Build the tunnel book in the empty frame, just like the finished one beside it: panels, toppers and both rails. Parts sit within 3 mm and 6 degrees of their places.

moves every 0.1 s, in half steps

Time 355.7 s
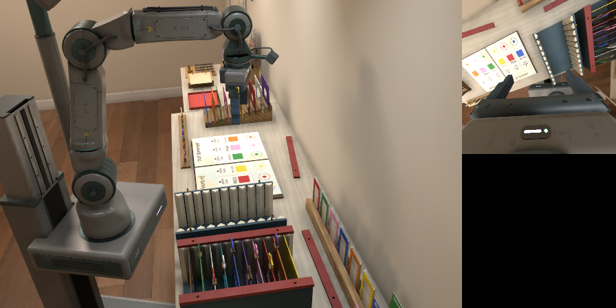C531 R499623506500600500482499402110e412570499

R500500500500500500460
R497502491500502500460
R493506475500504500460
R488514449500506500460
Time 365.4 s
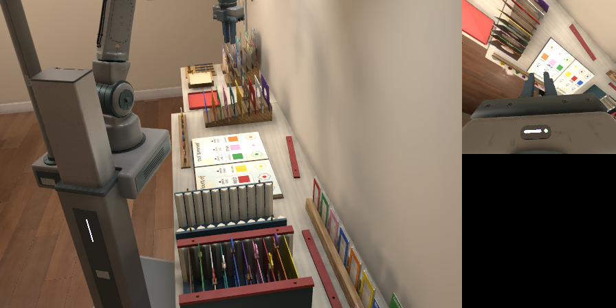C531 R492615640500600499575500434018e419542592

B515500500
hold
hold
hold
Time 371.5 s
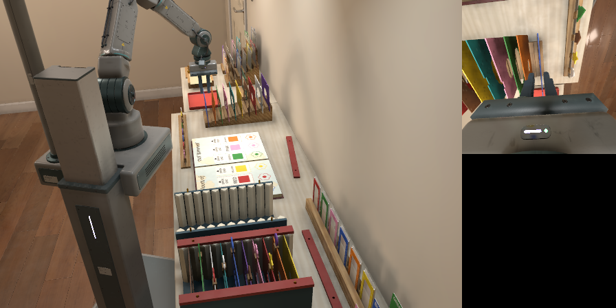C531 R462677671500600500401500486018e409561632

hold
R500516500
R498532501
R497540499
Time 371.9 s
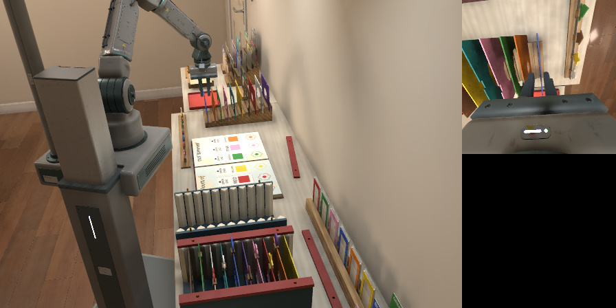C531 R462680671500600500401500487018e410563633

R499536498
R499522498
R500508500
hold
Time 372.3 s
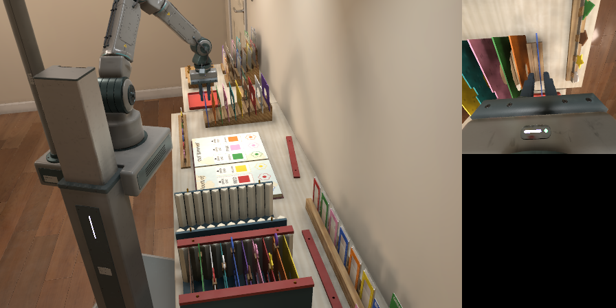C531 R462685671500600500401500486018e411565635

R500500500500500500481
hold
hold
hold
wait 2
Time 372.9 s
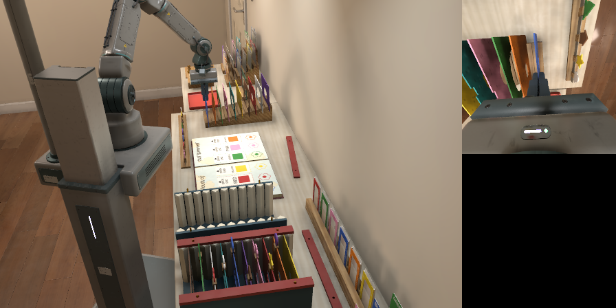C531 R462685671500600500401500486001e411565635

Re508494493
Re525488482
Re537484474
Re541484472
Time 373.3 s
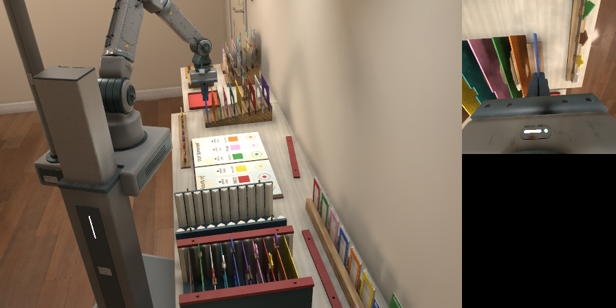C531 R462685671500600500401500486001e416563632

Re541486472
Re541488472
R500496500e537490474
R500482500e517486477
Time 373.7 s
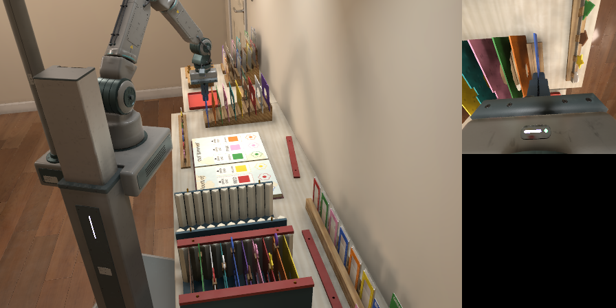C531 R462685671500600500401500486001e424561627

R499464498e497480475
R500440489e485468465
R504420475
R506410457
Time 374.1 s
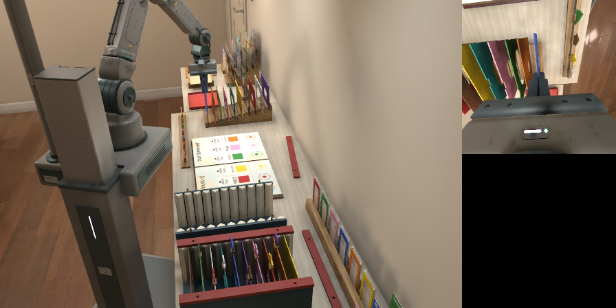C531 R462673669500600500401500486001e422554619

R507408444
R509408435e480450416
R509412431500500500500e479456414
R508422423e476462415
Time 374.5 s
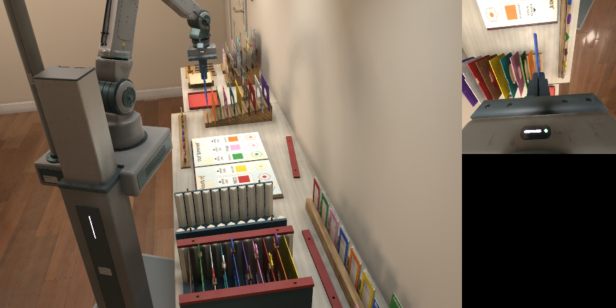C531 R464653656500600501401500486001e417544601

R509436414
R511458402
R513476393
R514490391
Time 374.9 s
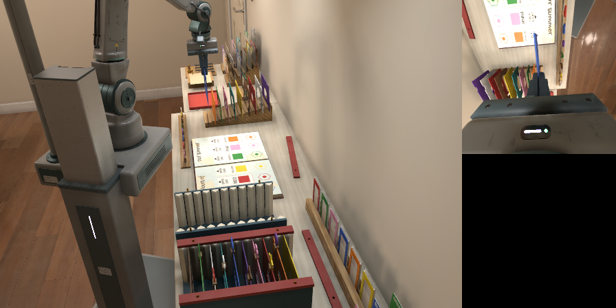C531 R467643635500600501401500486001e412538584

R511496390
R511500390
R513500389
R513500389
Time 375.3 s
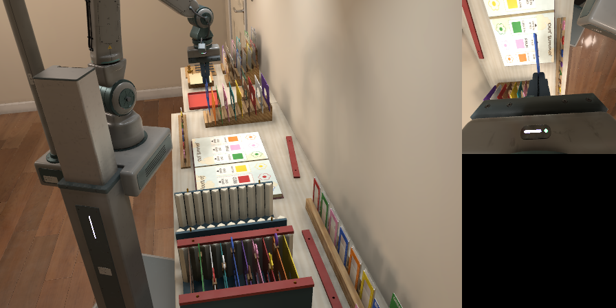C531 R469643611500600501401500486001e407536572

R513500389
R510500388
R512500387497500499500
R513500389
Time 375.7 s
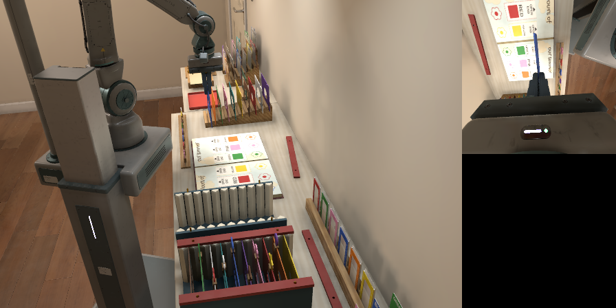C531 R472643587500600501401500486001e403535564

R513500389
R513500389
R513500389
R513500389
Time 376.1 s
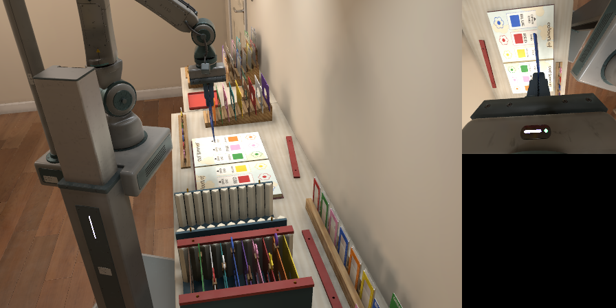C531 R475643563500600501401500486001e402536561

R513498389
R512500387
R512500387
R513500389
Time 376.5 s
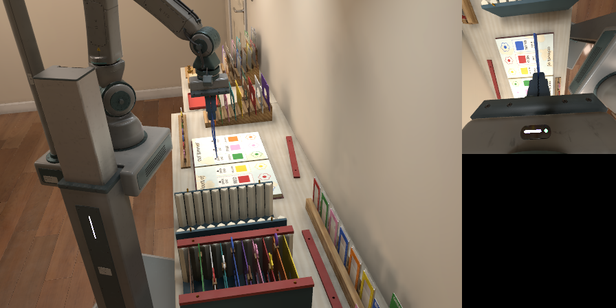C531 R478643539500600501401500486001e409536564

R513500389
R513500389
R513500389
R511500390
